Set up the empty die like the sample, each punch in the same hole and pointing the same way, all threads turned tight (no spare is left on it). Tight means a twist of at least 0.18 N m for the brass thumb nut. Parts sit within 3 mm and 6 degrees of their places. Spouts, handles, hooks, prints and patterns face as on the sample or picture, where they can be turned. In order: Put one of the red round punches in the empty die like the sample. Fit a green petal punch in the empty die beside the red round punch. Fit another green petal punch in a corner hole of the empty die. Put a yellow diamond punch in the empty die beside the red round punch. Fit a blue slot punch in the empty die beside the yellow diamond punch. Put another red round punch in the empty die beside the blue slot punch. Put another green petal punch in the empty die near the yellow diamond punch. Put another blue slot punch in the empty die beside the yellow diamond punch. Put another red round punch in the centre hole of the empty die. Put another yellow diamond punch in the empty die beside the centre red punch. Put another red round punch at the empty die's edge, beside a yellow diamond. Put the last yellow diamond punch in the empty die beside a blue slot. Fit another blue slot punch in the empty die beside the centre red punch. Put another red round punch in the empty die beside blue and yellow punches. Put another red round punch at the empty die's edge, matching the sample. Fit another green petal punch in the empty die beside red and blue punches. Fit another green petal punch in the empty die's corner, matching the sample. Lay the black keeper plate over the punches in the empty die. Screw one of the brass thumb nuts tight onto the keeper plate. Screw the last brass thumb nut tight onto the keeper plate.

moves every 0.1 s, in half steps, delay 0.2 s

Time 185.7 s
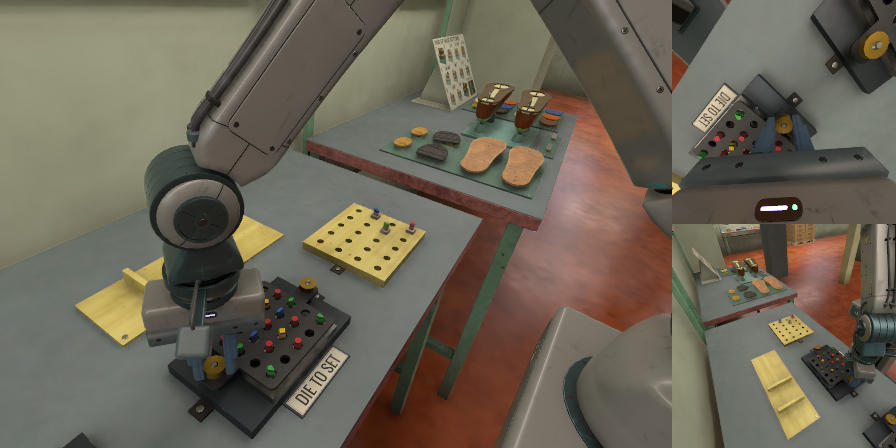C533 R475601320500600501402500481023e531478340

R501500499501620499500
R501500499499620499500
R501500499499620499500
R501500499499620499500
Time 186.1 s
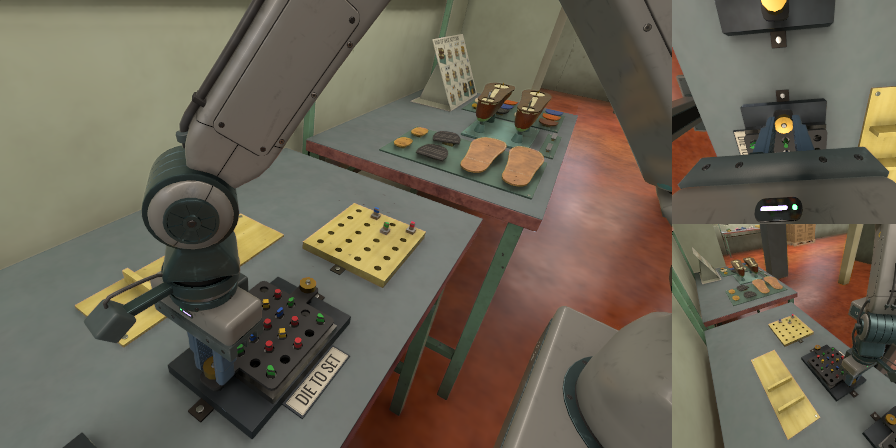C533 R475601320500600501422500563023e529474330

R501500499500620500500
R501500499499620499500
R501500499499620499500e492498468
R501500499499620499500
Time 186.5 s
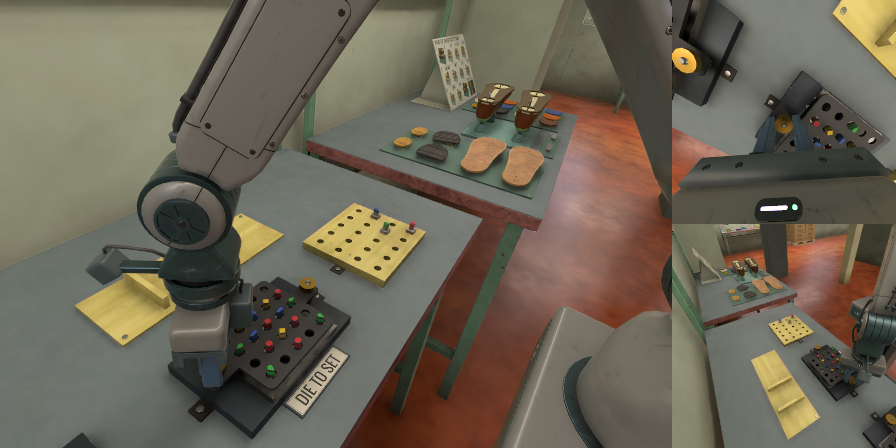C533 R475601320500600501498499600023e527472320

R501500499499620499500
R501500499500620500500
R501500499500620500500
R501500499499620499500
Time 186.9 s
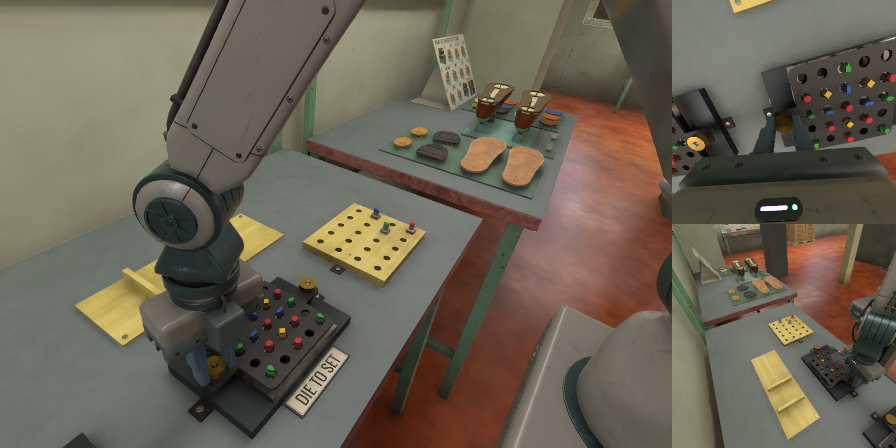C533 R475601320500600500576499566023e525471313

R501500499499620499500
R501500499500620500500
R501500499500620500500
R501500499500620500500
